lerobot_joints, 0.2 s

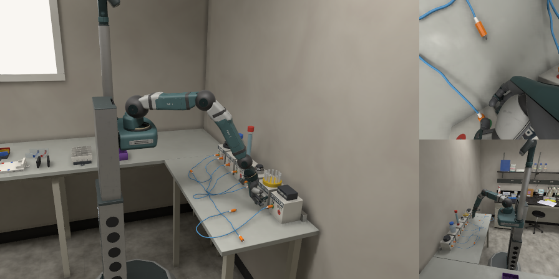R joints 30 74 76 2 -137, 616 -367 61, 44 -74 -51, 7 59 -80, 15, tips 17 26 106, 17 68 108, 7 43 74. Torso joints 859. Camera -189 -1581 897, 35 87 -34, 93 -36 4
{"j1.pos": 30.5, "j2.pos": 73.8, "j3.pos": 76.3, "j4.pos": 2.5, "j5.pos": -136.8, "grip.pos": 16, "thumb_x.pos": 17.3, "thumb_y.pos": 25.7, "thumb_z.pos": 106.2, "index_x.pos": 17.4, "index_y.pos": 68.3, "index_z.pos": 107.9, "middle_x.pos": 6.6, "middle_y.pos": 43.2, "middle_z.pos": 73.8, "t1.pos": 859.4}

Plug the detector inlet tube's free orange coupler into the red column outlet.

{"j1.pos": 30.3, "j2.pos": 69.7, "j3.pos": 83.3, "j4.pos": -3.0, "j5.pos": -118.4, "grip.pos": 16, "thumb_x.pos": 16.9, "thumb_y.pos": 25.1, "thumb_z.pos": 106.1, "index_x.pos": 17.4, "index_y.pos": 68.2, "index_z.pos": 108.0, "middle_x.pos": 6.6, "middle_y.pos": 43.2, "middle_z.pos": 73.9, "t1.pos": 859.4}
